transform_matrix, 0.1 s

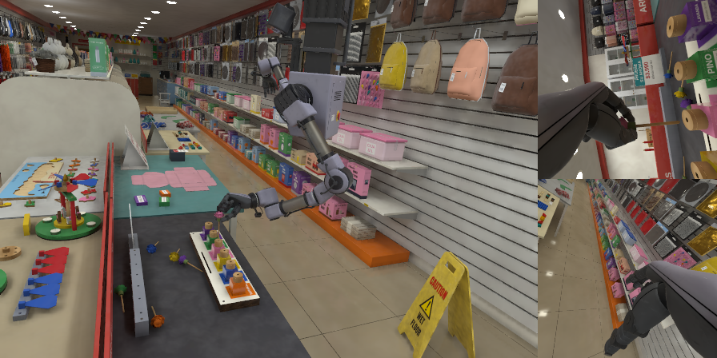R 540 -747 609, -6 -20 -98, 15 -97 19, 96, tips 15 -12 123, 26 105 124, 5 106 125, -16 106 122, -40 102 103. L 227 383 191, 13 91 -40, -96 1 -28, 3, tips 15 -33 125, 21 -58 126, 5 -44 66, -12 -42 59, -27 -39 54. Base. Camera -407 1513 745, 35 -89 -28, -92 -39 8
right matrix: 0.986 0.151 -0.064 0.540 0.136 -0.971 -0.198 -0.747 -0.092 0.187 -0.978 0.609; gripper: 0.096; thumb: 0.015 -0.012 0.123; index: 0.026 0.105 0.124; middle: 0.005 0.106 0.125; ring: -0.016 0.106 0.122; little: -0.040 0.102 0.103
left matrix: 0.255 -0.959 0.126 0.227 -0.423 0.007 0.906 0.383 -0.869 -0.285 -0.404 0.191; gripper: 0.003; thumb: 0.015 -0.033 0.125; index: 0.021 -0.058 0.126; middle: 0.005 -0.044 0.066; ring: -0.012 -0.042 0.059; little: -0.027 -0.039 0.054
base: 0.000 0.000 0.000

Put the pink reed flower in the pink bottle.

right matrix: 0.986 0.152 -0.065 0.540 0.137 -0.970 -0.199 -0.746 -0.094 0.187 -0.978 0.610
left matrix: 0.255 -0.959 0.126 0.227 -0.423 0.007 0.906 0.382 -0.869 -0.284 -0.404 0.188; gripper: 0.000; thumb: 0.016 -0.040 0.123; index: 0.021 -0.051 0.124
